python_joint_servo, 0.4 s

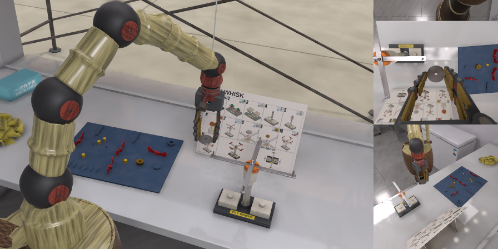R joints 25 16 24 86 1 54 -30, 578 -246 265, 1 1 -100, -8 100 1, 49. Torso joints 261. Base. Camera -560 -587 1094, 78 29 -55, 37 -93 4
arm.servo_j([0.429, 0.274, 0.418, 1.502, 0.014, 0.941, -0.521])
arm.gripper.move(0.049)
torso.move(0.261)
base.move(0.000, 0.000, 0.000)

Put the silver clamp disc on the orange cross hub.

arm.servo_j([0.581, 0.339, 0.377, 1.406, -0.002, 1.012, -0.648])
arm.gripper.move(0.039)
